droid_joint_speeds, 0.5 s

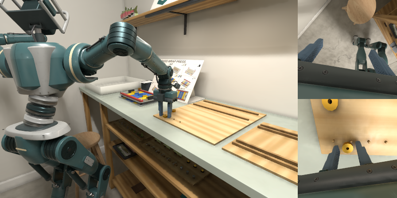R joints 62 128 -89 116 -84 63 9, 153 -568 25, -1 0 -100, -38 -93 1, 39. L joints -12 116 27 111 118 -93 30, 365 370 236, 0 0 -100, 0 -100 0, 110. Torso joints 369. Base. Camera -602 -726 327, 92 29 -28, 29 -96 -3

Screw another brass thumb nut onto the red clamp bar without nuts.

[0.00, 0.00, -0.01, 0.00, 0.00, -0.01, 0.00, 0.87, 0.00, 0.00, 0.00, 0.00, 0.00, 0.00, 0.00, 0.00, 0.000, 0.000, 0.000, 0.000]
